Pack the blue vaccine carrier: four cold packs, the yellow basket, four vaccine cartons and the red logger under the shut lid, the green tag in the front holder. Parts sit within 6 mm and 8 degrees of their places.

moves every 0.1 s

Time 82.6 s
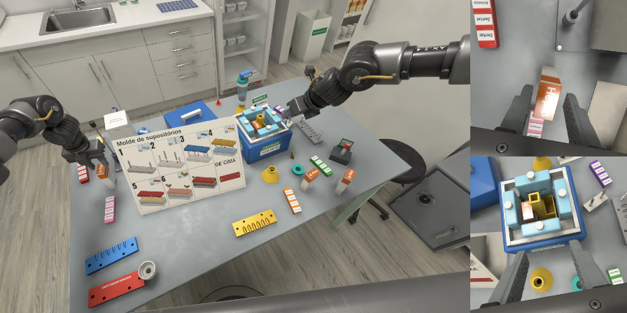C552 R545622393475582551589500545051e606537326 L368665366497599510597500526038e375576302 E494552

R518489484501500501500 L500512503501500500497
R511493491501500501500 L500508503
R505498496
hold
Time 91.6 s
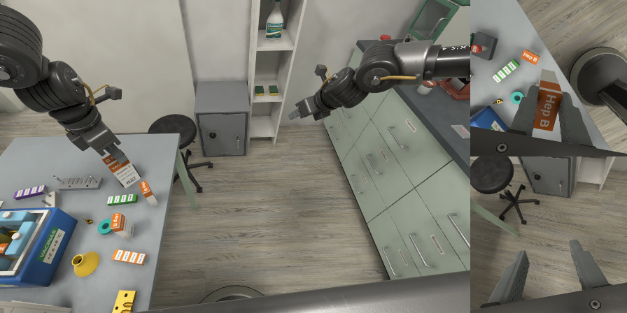C552 R548619390473581552589500545051e612535322 L422607333508599509573500431025e368522295 E494552

R498501502 L498501501 B548503576
B551504581
B551504581
B552504582
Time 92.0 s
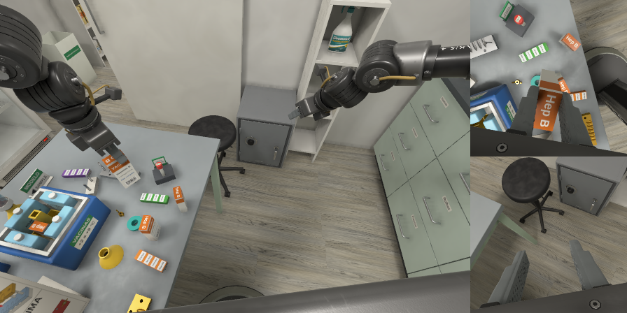C552 R548619390473581552589501545051e612535322 L422607333508599508573500431025e368522294 E494552

B550504580
B551504581
R499499499 B549504578
B546503572
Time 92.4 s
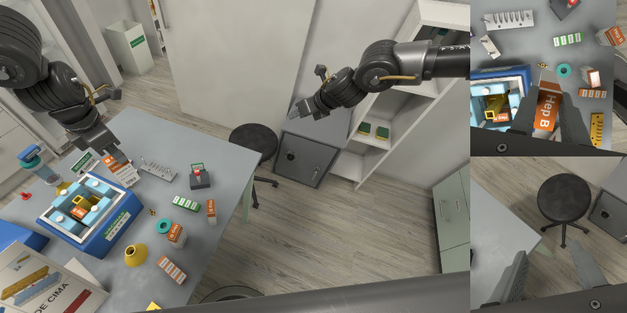C552 R548619390474581552589500545051e613535322 L422607333508599508573500431025e368522294 E494552

B542503567
B539503561
R501498497 B534502553
B529502544
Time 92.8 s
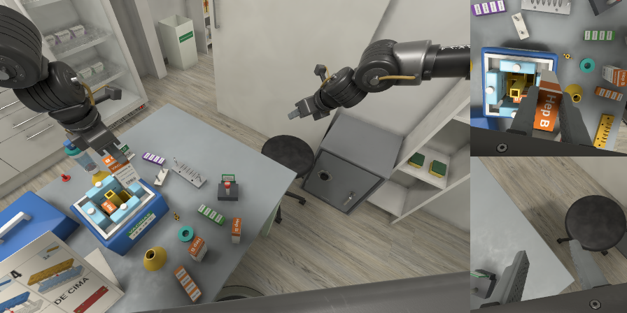C552 R548619390474582552589500545051e613535321 L423607333508599508573500431025e369522294 E494552

B523502537
B517501528
R502499498 L502499499 B511501517
R503499497 B506501509
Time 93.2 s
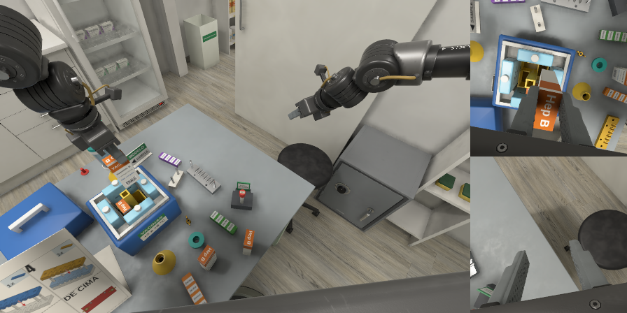C552 R549619389474582552589500545051e614535321 L423607333508599508573500431025e369522294 E494552

hold
hold
hold
hold
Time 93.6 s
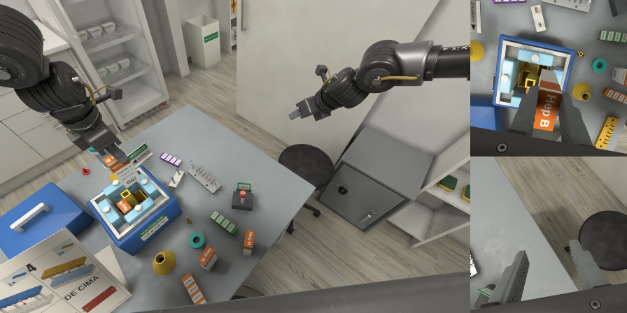C552 R549619390474581552589500545051e613535322 L423607333508599509573500431025e368522295 E494552

hold
hold
hold
hold
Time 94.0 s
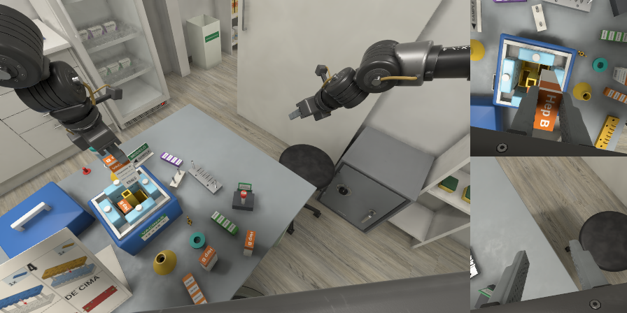C552 R549619389474581552589500545051e614535321 L423607333508599508573500431025e369522295 E494552

hold
hold
B500500500 E505500
E526500
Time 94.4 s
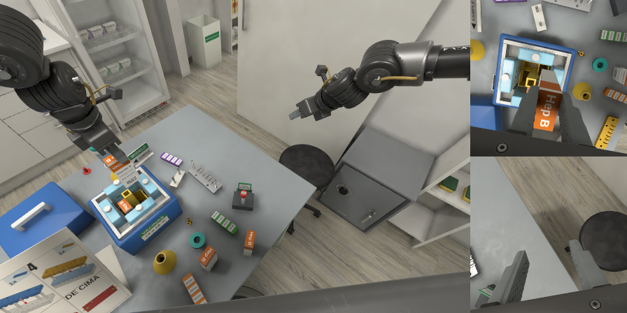C552 R549619389474581552589500545051e614535321 L423607334508599508573500431025e369522295 E494552

E556500
E582500
E589500
E573500
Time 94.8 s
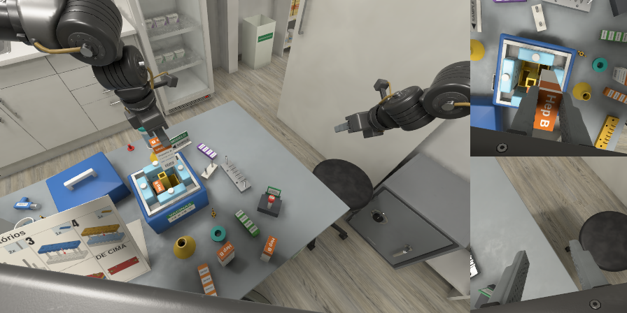C552 R591619369489581557598500518051e634535286 L454607350510599506551500414025e391522328 E510552

hold
hold
hold
hold
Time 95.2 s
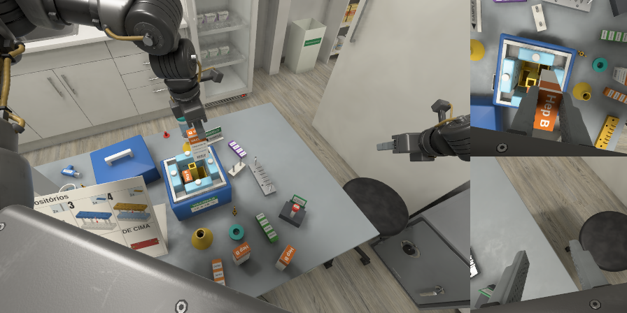C552 R610619353498581558600500503051e640535264 L472607355511599504537500407025e407522342 E519552

hold
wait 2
L498507500
L495516499501499500500
L492528499500498500500
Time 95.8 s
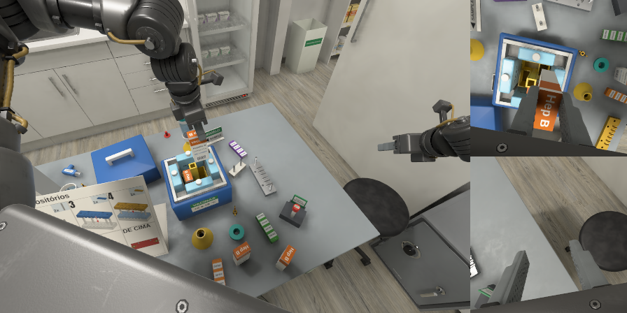C552 R610619353498581558600500503051e640535264 L471610355510599505538501407025e406524343 E519552

L490533499
L491529499500499500500
L494519499
L498509499
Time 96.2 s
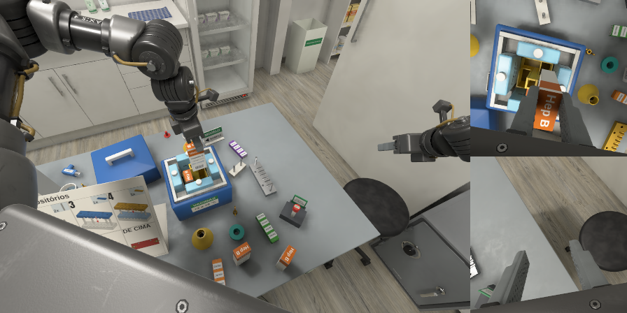C552 R610619353498581558600500503051e640535264 L468622354510599505539500408025e405532344 E519552

hold
hold
hold
hold
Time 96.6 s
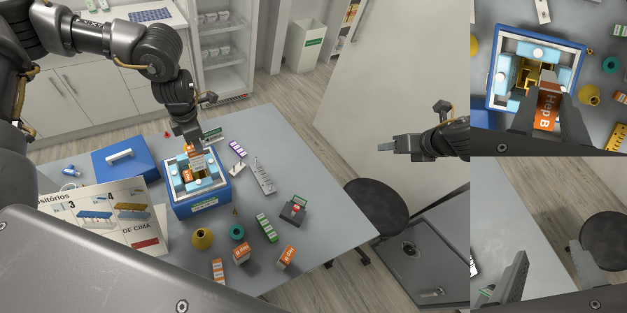C552 R610619353498581558600500503051e640535264 L468622355510599505539501408025e404532345 E519552

L499502500
L500505500
L500509499499500501500
L500513499
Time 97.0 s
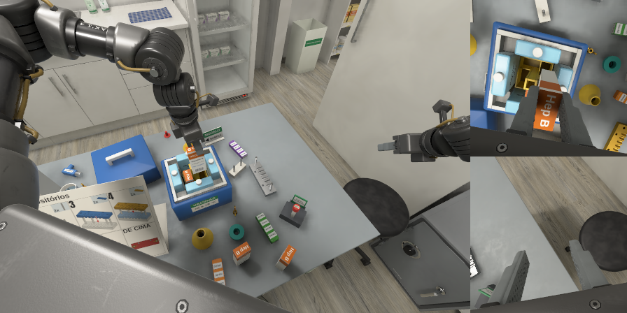C552 R610619353498581558600500503051e640535264 L468625354510599504539500408025e405533345 E519552

L499518501
L499523502
L499527501e505514504
L499528501
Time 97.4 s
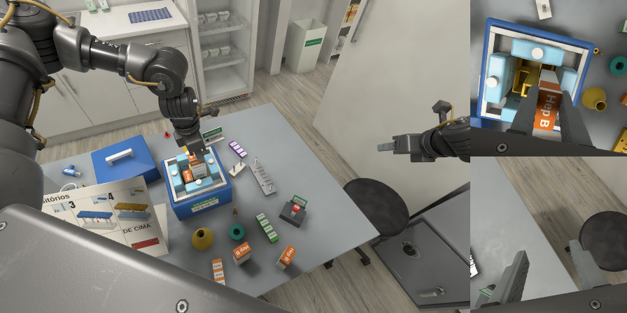C552 R610620353498581558600500503051e640535264 L468636355509599504539500408025e406540346 E519552

L500525501
L499524500
L499518501
L500514500
